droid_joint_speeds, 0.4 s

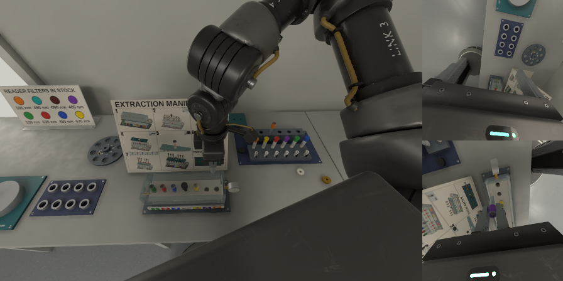R joints 120 15 -105 140 -64 14 143, 344 -118 226, 1 -1 -100, -94 34 -1, 15. L joints 156 49 -139 112 -83 38 -155, 420 420 380, -1 0 -100, 92 -39 0, 110. Torso joints 778. Base. Head -21 52. Camera 120 -27 627, 57 -22 -79, -36 -93 0

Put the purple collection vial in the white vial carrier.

[-0.14, -0.20, -0.03, 0.00, 0.00, -0.19, 0.16, 0.89, 0.01, 0.00, 0.00, 0.01, 0.00, 0.00, 0.00, 0.00, 0.000, 0.000, 0.000, 0.000, 0.00, 0.00]
